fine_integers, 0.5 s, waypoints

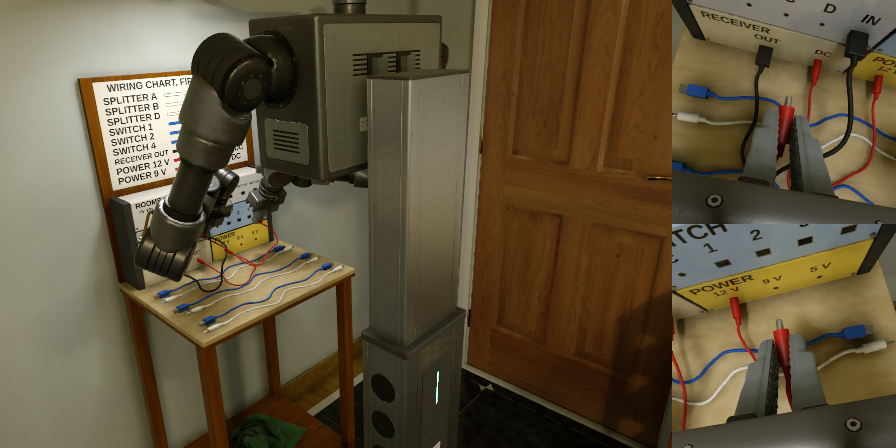R 557 -116 142, 57 -2 -82, -3 -100 1, 11. L 532 93 165, 58 0 -82, 1 -100 0, 11. Base. Camera -638 748 656, 66 -67 -35, -72 -70 -3
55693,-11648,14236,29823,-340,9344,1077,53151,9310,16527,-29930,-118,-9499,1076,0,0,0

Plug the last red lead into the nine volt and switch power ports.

59945,-11444,5502,29913,-86,9376,0,53338,9213,16511,-29956,13,-9504,0,0,0,-1
